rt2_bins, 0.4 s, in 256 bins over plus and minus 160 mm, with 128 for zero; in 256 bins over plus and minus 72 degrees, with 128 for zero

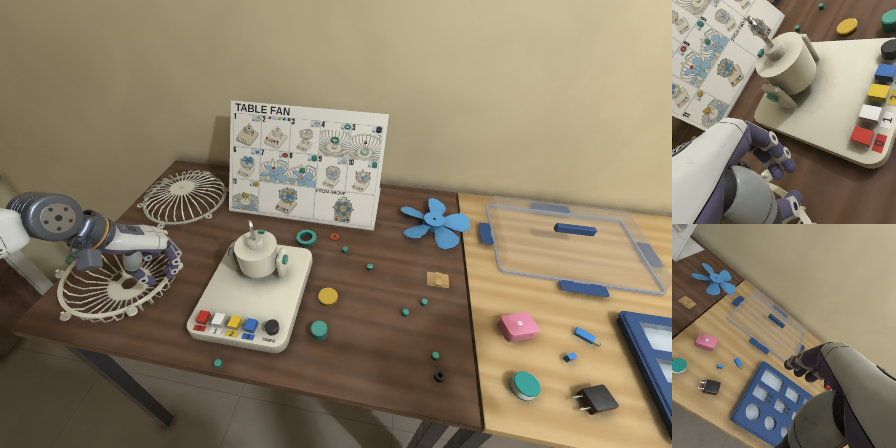R 279 -450 425, 0 0 -100, 100 0 0, 96, tips 15 -12 123, 21 106 124, 4 106 125, -13 107 122, -28 104 102. L 466 432 108, -9 6 -99, -81 58 11, 18, tips 16 -32 123, 23 -65 124, 6 -66 124, -10 -41 65, -21 -39 58. Base. Head 10 44. Camera 131 15 638, 71 13 -69, 17 -98 0

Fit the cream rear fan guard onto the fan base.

0 128 128 128 128 128 128 0 128 128 128 128 128 128 128 128 128 128 128 128 128 128 128 191 158 130 130 131 125 175 127 133 129 128 125 129 128 125 129 128 128 128 128 128 129 128 128 128 128 128
